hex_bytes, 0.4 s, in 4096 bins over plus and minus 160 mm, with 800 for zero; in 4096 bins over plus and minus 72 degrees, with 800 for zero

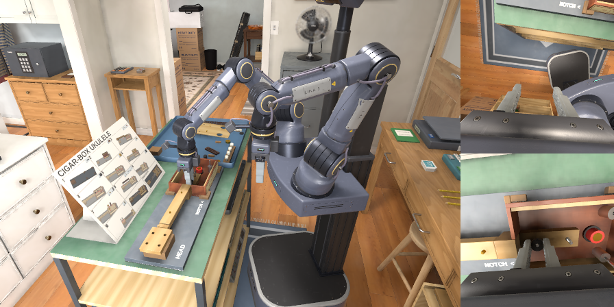R -171 692 965, 0 100 0, 20 0 98, 21. L 80 490 719, 0 100 0, 16 0 99, 58. Base. Camera 1606, -1 51 86, 100 2 0

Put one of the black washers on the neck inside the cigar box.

80E7FE874800800800FF4800800800800800800785800800800
